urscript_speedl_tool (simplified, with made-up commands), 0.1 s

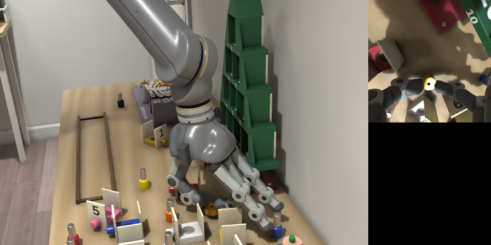R 22 489 707, 12 99 -4, 86 -12 -49, 17, tips 0 -22 158, 30 111 168, 0 18 160, -30 113 166. Camera 513, -2 41 91, 100 6 0

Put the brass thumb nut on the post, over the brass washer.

speedl(in_tool([0.001, 0.002, -0.012, 0.00, 0.00, 0.00]), a=5)
rq_move(252)
set_thumb([0.000, 0.000, 0.000])
set_index([0.000, 0.000, 0.000])
set_middle([0.000, 0.000, 0.000])
set_ring([0.000, 0.000, 0.000])
